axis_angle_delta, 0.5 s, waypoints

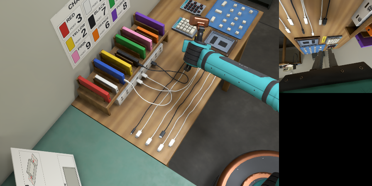R 647 -329 150, 27 -70 -66, 95 30 7, 18. Camera 380 472 1199, 30 -39 -87, -86 -51 -6

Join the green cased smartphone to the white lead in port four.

position: -2.2 -5.5 -6.4; rotation: -0.44 0.04 -0.90 16.6
